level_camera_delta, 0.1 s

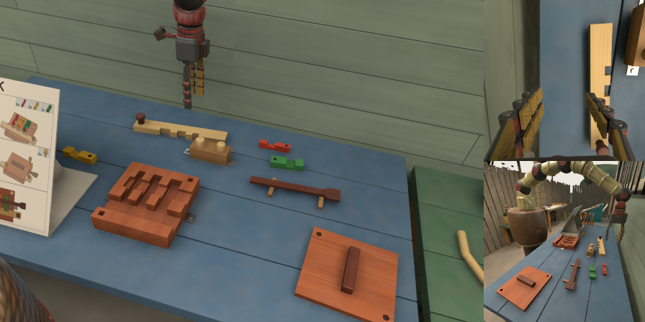R -103 562 900, 0 100 0, -18 0 -98, 65. Camera 1450, 4 66 75, 100 -7 0

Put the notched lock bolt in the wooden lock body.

R494506491500500500497
